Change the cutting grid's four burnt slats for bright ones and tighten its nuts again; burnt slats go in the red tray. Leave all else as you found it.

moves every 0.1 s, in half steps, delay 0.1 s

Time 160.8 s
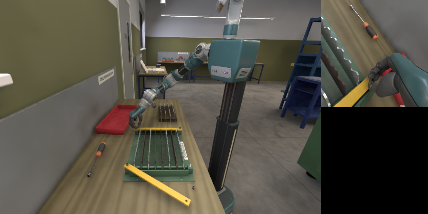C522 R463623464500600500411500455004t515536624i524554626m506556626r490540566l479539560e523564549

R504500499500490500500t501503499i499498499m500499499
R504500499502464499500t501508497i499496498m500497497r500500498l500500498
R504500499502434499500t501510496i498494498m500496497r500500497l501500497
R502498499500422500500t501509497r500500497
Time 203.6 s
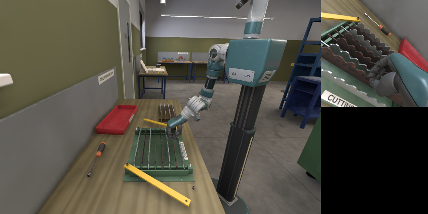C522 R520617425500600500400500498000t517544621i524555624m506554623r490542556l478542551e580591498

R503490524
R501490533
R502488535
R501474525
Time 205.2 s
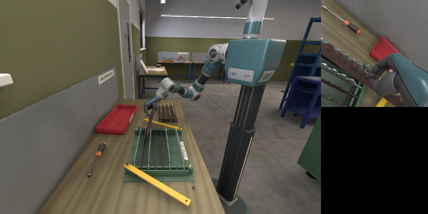C522 R482602469500600500400500503000t517544621i524555624m507554623r490543556l478542551e563580522

R414496588
R415496588501504502500
R415494586
R415494586501504502500
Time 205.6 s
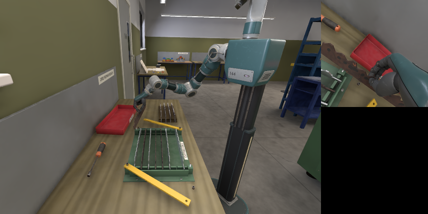C522 R462603488500600500400500505000t517544621i524555624m507554623r490543556l478542551e556574527

R413494586
R415496586500504500500
R415498586501504502500
R420506580501504502500
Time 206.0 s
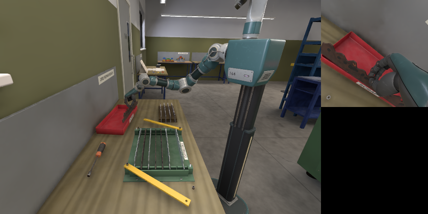C522 R443603507501600500400501507000t517544621i524555624m507554623r490543556l478542551e545567529

R427520572
R454546547501502502500
R481570520
R501582502
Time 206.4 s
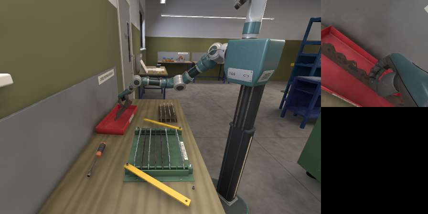C522 R431613518501600499400501508000t517544621i524555624m507554623r490543556l478542551e538564525

R505576496
R505562496
R503542497
R497522497
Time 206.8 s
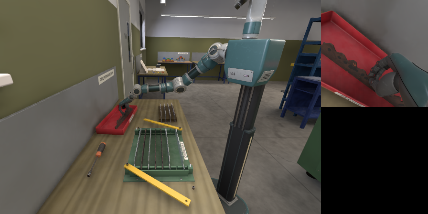C522 R431628517500600499400500508000t517544621i524555624m507554623r490543556l478542551e537566520

R491510498
R487508500
R487510500t505537474i494476487m497478485
R489510499
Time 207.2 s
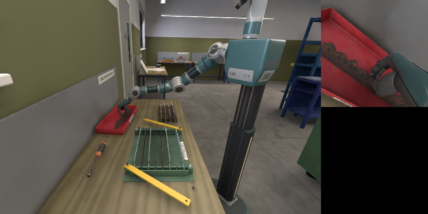C522 R428629518500600499400500508000t517545620i524556624m507555624r490543556l478542551e533564517

R491510498
R498508499t504535476m497477483
hold
hold
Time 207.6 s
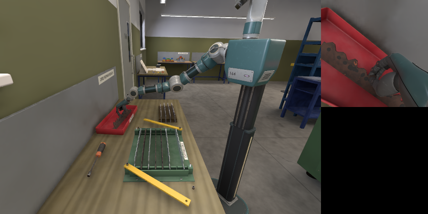C522 R425630518500600499400500508000t517546620i524556625m507555624r490543556l478542551e530562515

hold
R504496499500500500500t504534478i494474486m497476483
hold
hold
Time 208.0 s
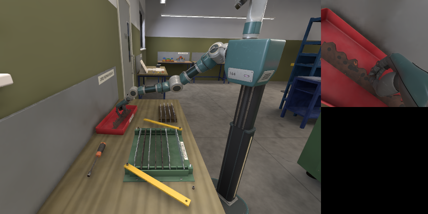C522 R425630518500600499400500508000t517545620i524556625m507555624r490543556l478542551e530562515

hold
hold
R504494499
hold
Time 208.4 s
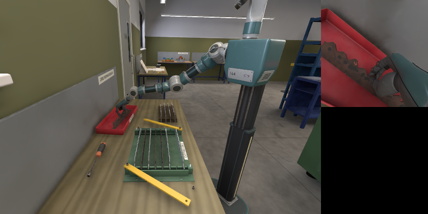C522 R425629518500600499400500508000t517545620i524556625m507555624r490543556l478542551e530562515

R504496499
hold
R506494498
hold
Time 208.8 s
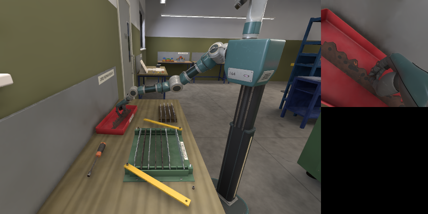C522 R425629518500600499400500508000t517545621i524556625m507555624r490543556l478542551e530562515

R504496499
hold
R504498499t503530481i495478488m498479485
R506504498t501514494i498490496m499491495
R510512497502502499500t500499500i499500500m501500500
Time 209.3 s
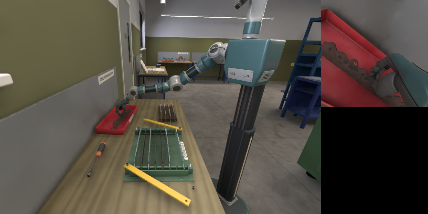C522 R425629518499600499400499508000t517544621i524557625m506556624r490543556l478542551e530562515

R512514497t500499500i499501500m501501500
Rt500498500i500501500m500501500
Rt500498500i500501499m499501499
R504496499t500497500i500502499m499502499
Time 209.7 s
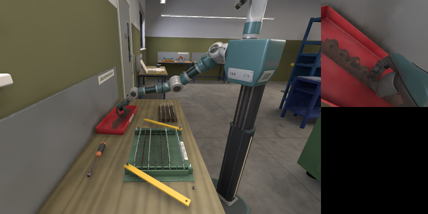C522 R426631518500600500400500509002t517542621i524560625m507558624r490543556l478542551e530563514

R502488499t500497500
R496478501500498500500i500502500m500501500
R496464501t500499500
R502452499t500501500
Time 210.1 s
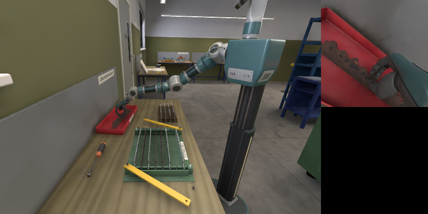C522 R424628518500600500400500508006t517539621i524562625m506560624r490543556l478542551e530562515

R521444506t500501500i500499500
R542438517t500499501r500499501l500500501
R576454530498498501500t499495502r500498504l501498503
R604480540498496501500t499494503m500501501l501497504
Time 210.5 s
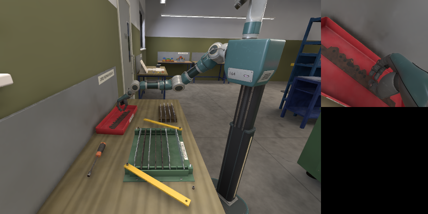C522 R436616523499600500400499507008t516537622i524561625m506560624r490541558l478540553e540564527

R620496546499494498500t499495502i500500501r500499506l501497504
R622498547499494498500t499496501m500501501r500499505l500499504
R621500548r500500504l500501503
R622500547498496499500m500501500r500500502l500501503e614502546
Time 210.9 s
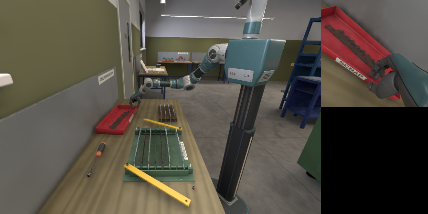C522 R458615532500600500400500505014t515533624i524561626m507561625r490540564l478539557e564566542

R622500547498494499500r500500502
R621500548
R621500548500496500500
R620500546499496498500
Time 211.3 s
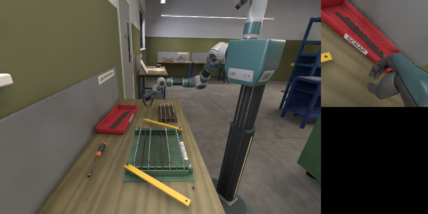C522 R487614544499600500400499501014t515532624i524561626m507562625r490540566l478539559e590565549

R606500541499496498500
R590502536
R559512524500498500500
R530524510
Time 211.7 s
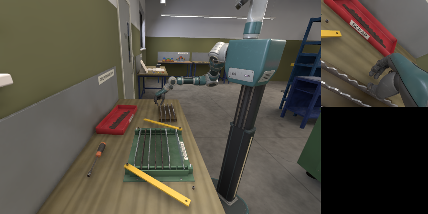C522 R504615551499600500400499499014t515532624i524561626m507562625r490540566l478539559e609560549

R509520502
R501510498
hold
hold
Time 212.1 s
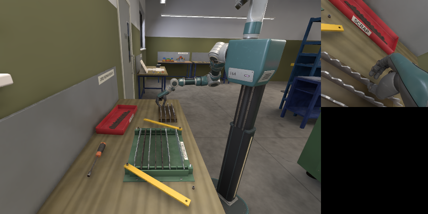C522 R505618551500600500400500499014t515532624i524561626m507562625r490540566l478539559e610561549

hold
hold
R499498496
R497498497
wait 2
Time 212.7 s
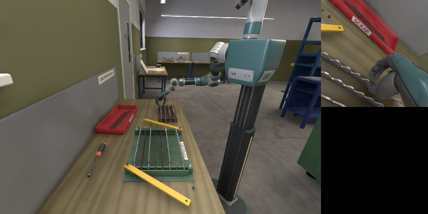C522 R504618551500600500400500499014t515532624i524561626m507562625r490540566l478539559e609561549

hold
R500516494500498500500
R499532490
R500538492
R499532496
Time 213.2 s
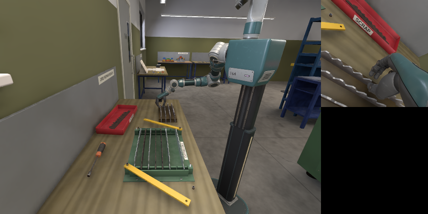C522 R504623550500600500400500498014t515532624i524561626m507562625r490540566l478539559e609562547

R501520498
hold
hold
hold
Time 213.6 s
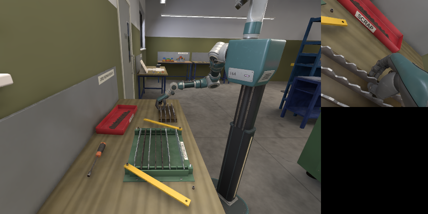C522 R504626550500600500400500498014t515532624i524561626m507562625r490540566l478539559e608563547

Rt500504500i500494499m500495500
hold
Ri500495500m500495500
Rt500503500i500496500m500495500
Rt500503500i500496500m500495500
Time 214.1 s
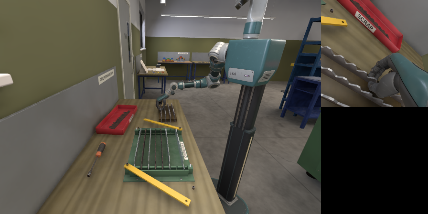C522 R504626550500600500400500498004t515536624i524555625m507556625r490540566l478539559e608563547

Rt500503500i500499500m500495500
Rt500503501i500501500m500499500
Rt500508497i499495498m499495497
Rt503528486i496484493m498486491r500500498l501500498
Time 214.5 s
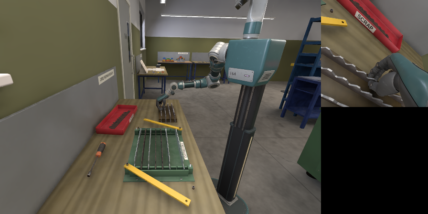C522 R504626550500600500400500498000t515539625i524554625m507553626r490540566l478539559e608563547

Rt507543471i494476488m498477485r500500497
Rt508546466i493474485m496475483r500500497l501500497
R501498498t508545467i493474485r500500497
Rm497475483r500500497l501500498
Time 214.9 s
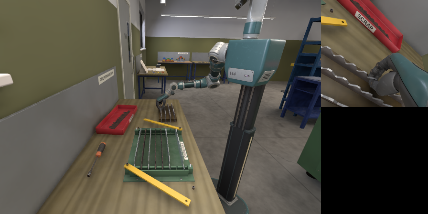C522 R504626550500600500400500498000t515541623i524553625m507552625r490540563l479539557e608563547

Rr500500497l501501498
R501486498r500500497l500500498
R501464498l500500498
R501444498r500501497l500500498
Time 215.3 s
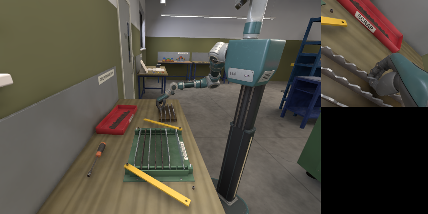C522 R504624550500600499400500498000t515541623i524553625m506552625r490540559l479540554e609562547

R501432498
R502428487
R502424466r500501499l500501499
R507440433
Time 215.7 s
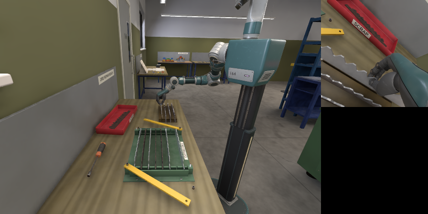C522 R505608547500600500400500498000t515542623i524553625m506552625r490541557l479540552e610559550

R511468397
R515490375t508544468r499502499l500501499
R515496368
R515498368
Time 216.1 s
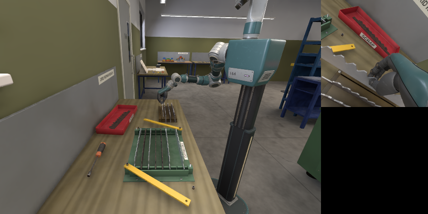C522 R507604526500600500400500498000t515542623i524553625m506552625r490543556l478541551e611565544

R517500368
R516498366502498499500
R517498368
R517498368
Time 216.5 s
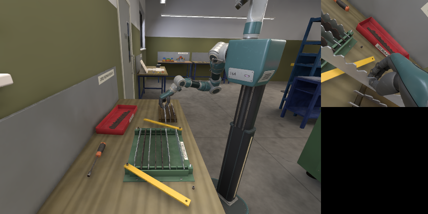C522 R510605498500600501400500498000t515542623i524553625m506552625r490543556l478542551e605576533

R517498368
R518496370
R518496370
R520498369e452530431
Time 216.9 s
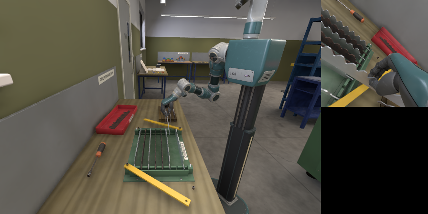C522 R514605470500600500400500498000t515542623i524553625m506552625r490543556l478542551e598587514

R520498369e437522444
R518498372e427518444
R518498372e421512438
R517510389e429504450
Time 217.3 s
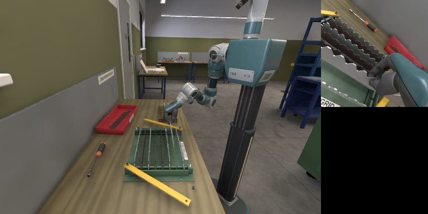C522 R517605441500600500400500498000t515542623i524553625m506552625r490543556l478542551e583591501

R514530414e453500468
R510544451500500500500e476500488
R507544481e495500504
R503530497
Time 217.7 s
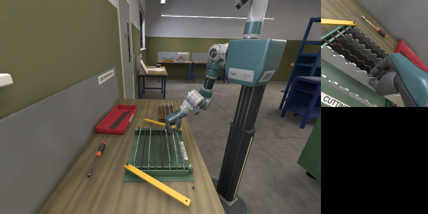C522 R519612425500600500400500498000t515542623i524553625m506552625r490543556l478542551e577591497

R504512501
hold
hold
hold
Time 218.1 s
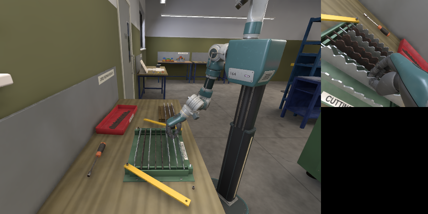C522 R519615425500600500400500498000t515542623i524553625m506552625r490543556l478542551e577591498

hold
hold
R504496501
Rt507544469i492473484m497474482
hold
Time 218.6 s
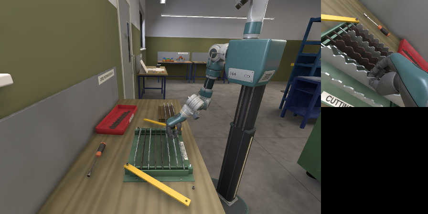C522 R519615426500600500400500498000t515541623i524552625m506552625r490543556l478542551e578591498

hold
R506506498498500509500
R508516498495500518500
R508518498
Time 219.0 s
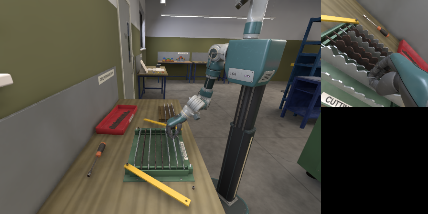C522 R520618425493600498400493498000t515541623i524552625m506552625r490543556l478542551e580591500

R504516499
R502518499
R502520499
R502520501
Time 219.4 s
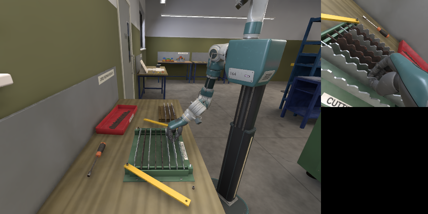C522 R519622425493600498400493499000t515541623i524552625m506552625r490543556l478542551e581591501

R504518499
R502510499
hold
hold
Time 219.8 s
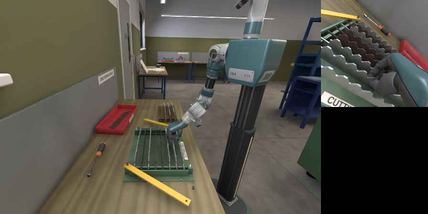C522 R519624425493600498400492499000t515541623i524552625m506552625r490543556l478542551e582591502

R502498499
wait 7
R502500499t505533481i494480490m498481488
R502502499t501511496i498494498m499494497
Rt500499500i500501500m500501500
Rt500499500i500502500
Rt500499500i500502500m500502500
R504498499t500499500i500502500m500502500
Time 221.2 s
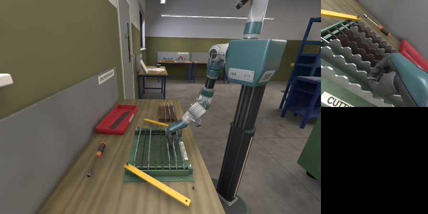C522 R519624425492600498400492499001t515538624i524555625m506554625r490543556l478542551e582591502

R502480499501500498500t500496500i500505500m500507500r500499502l500499501
R498458499502500493500t500495500r500498504l500499504
R480446497503502491500i500504500r501497505l501497504
R463446496503500491500t500499501m500501500r500499506l501499505
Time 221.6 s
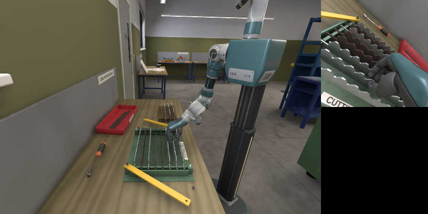C522 R518617425497600499400497499011t515533624i524559625m506560625r490541560l478540554e579591498

R441464497502500493500
R429488498r500500504l500500503
R445508498r500500502
R475518499r500500502l500500502
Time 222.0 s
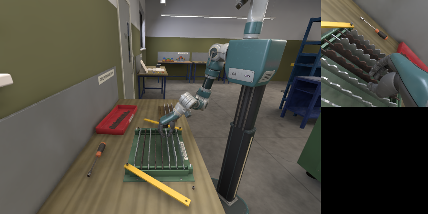C522 R506613425500600500400500499012t515534625i524560625m506561625r490540564l478539558e570590493

R494512500
R502504499l501500501
hold
hold
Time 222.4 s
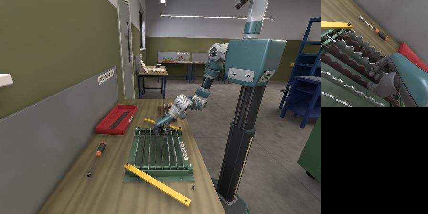C522 R504616425500600500400500499012t515534625i524560625m506561625r490541566l479539560e569590494

hold
hold
hold
R504512501e497498509
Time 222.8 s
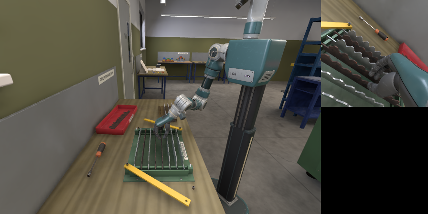C522 R504616425500600500400500499012t515534625i524560625m506561625r490541566l479539560e570590494

R506528500
R504532501
R504528499
R502526499
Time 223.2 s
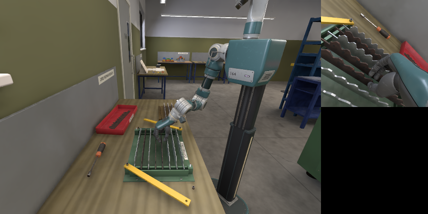C522 R504622425500600500400500499012t515534625i524560625m506561625r490541566l479539560e570590495

R504522499500498500500
R502514499
R502506499
Rt500499500m500504501
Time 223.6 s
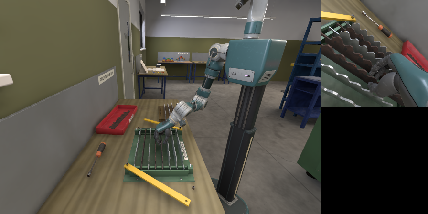C522 R504625425500600500400500498009t515534624i524560625m506558624r490541566l479539560e571590496

hold
Rm501505502
Rt500498500
Rt499500500i500499500
Rt500504500i500495500m500502501
hold
Rt500504500i499495500
Rt500504500i499500499m500502500
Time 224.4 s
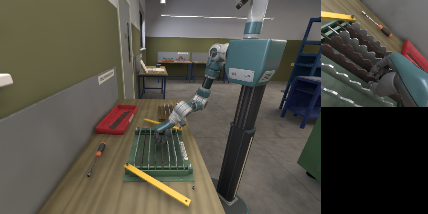C522 R504625425499600500400499498005t515538624i525557626m506558625r490541566l479539560e571590496

Rt500504500
Ri500498499m500501500
Rt501514494i498490497m500494498r500500499l500500499
Rt504532481i496480492m499484492r500500497l500500497
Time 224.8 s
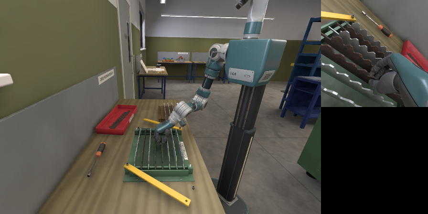C522 R504625425500600500400500498000t515543624i524557625m506557624r490541566l479539559e571590496

Rt508545466i494472486m499477486
Rt508541470i495475487m500480488r500500497l501500497
Rt506535478i496479490m501484491r500500497
R504498499500502500500t505532481i496481491m500486492l501501498
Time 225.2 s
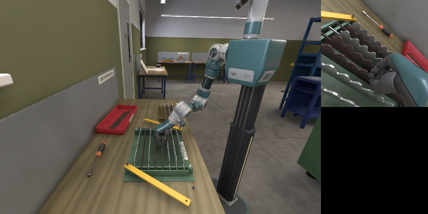C522 R504625425500600500400500498000t516544623i524555625m506555624r490540562l479539556e571590496

R503492497t505533480i495480491m499485492r500500497l500501498
R503482497t506538475i494478489m499483490l500500498
R503474495t506542470i492475487m498480488r500501497l500500498
R501468496t506544467i492473485m496479486l500501498
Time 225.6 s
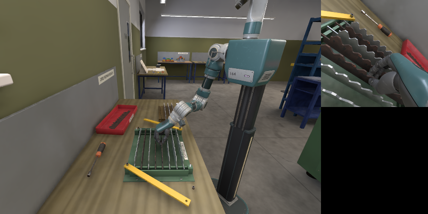C522 R504624425500600500400500499000t516544623i524555625m506555624r490541559l479540553e571590495

R501466498r500501498
R502460499r500501498l500501499
R502468501500498500500l500501499
R501488504
